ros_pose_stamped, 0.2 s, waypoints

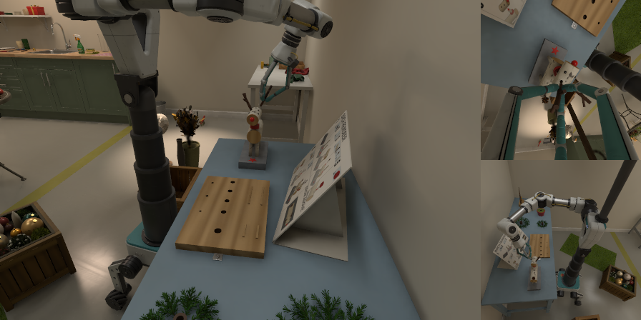R 440 136 257, -38 7 -92, -92 -11 37, 6, tips 0 -11 199, 7 4 198, -8 5 198. Base. Camera 649 -829 511, -26 85 -46, 95 30 1
pose: {position: {x: 0.4401, y: 0.1362, z: 0.2566}, orientation: {x: 0.726, y: -0.659, z: -0.164, w: 0.104}}
gripper: {position: 0.0056}
thumb: {thumb_x: 0.0000, thumb_y: -0.0107, thumb_z: 0.1989}
index: {index_x: 0.0068, index_y: 0.0040, index_z: 0.1985}
middle: {middle_x: -0.0077, middle_y: 0.0045, middle_z: 0.1984}
base: {forward: 0.0000, left: 0.0000, turn_left: 0.000}

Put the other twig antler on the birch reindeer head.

pose: {position: {x: 0.4369, y: 0.1349, z: 0.2516}, orientation: {x: 0.727, y: -0.661, z: -0.166, w: 0.083}}
gripper: {position: 0.0000}
thumb: {thumb_x: 0.0000, thumb_y: -0.0069, thumb_z: 0.1973}
index: {index_x: 0.0020, index_y: 0.0012, index_z: 0.1966}
middle: {middle_x: -0.0026, middle_y: 0.0008, middle_z: 0.1964}
base: {forward: -0.0001, left: 0.0001, turn_left: 0.000}
